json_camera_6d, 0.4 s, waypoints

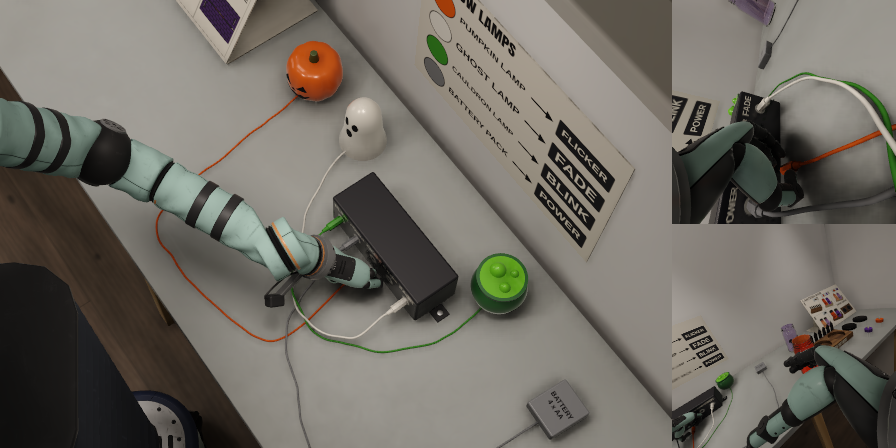R -111 417 1322, 24 -62 75, 96 28 -8, 81, tips 13 -10 103, 18 89 104, 3 90 105. L 30 81 1755, 10 6 99, -97 -23 11, 11, tips 14 -23 91, 14 -56 92, 6 -37 62. Base. Camera 1641, -1 -41 -91
{"right": {"position": [-0.111, 0.417, 1.322], "rotation": [0.155, -0.734, -0.661, 0.957, 0.277, -0.083], "gripper": 0.081, "thumb": [0.013, -0.010, 0.103], "index": [0.018, 0.089, 0.104], "middle": [0.003, 0.090, 0.105]}, "left": {"position": [0.030, 0.081, 1.755], "rotation": [-0.235, 0.971, -0.032, -0.966, -0.230, 0.115], "gripper": 0.011, "thumb": [0.014, -0.023, 0.091], "index": [0.014, -0.056, 0.092], "middle": [0.006, -0.037, 0.062]}, "base": [0.000, 0.000, 0.000]}

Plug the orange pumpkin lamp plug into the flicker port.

{"right": {"position": [-0.112, 0.417, 1.322], "rotation": [0.154, -0.735, -0.661, 0.957, 0.276, -0.084], "gripper": 0.081, "thumb": [0.013, -0.010, 0.103], "index": [0.018, 0.089, 0.104], "middle": [0.003, 0.090, 0.105]}, "left": {"position": [0.027, 0.085, 1.766], "rotation": [-0.236, 0.971, -0.033, -0.966, -0.231, 0.116], "gripper": 0.011, "thumb": [0.014, -0.023, 0.091], "index": [0.014, -0.056, 0.092], "middle": [0.006, -0.037, 0.063]}, "base": [0.000, 0.000, 0.000]}
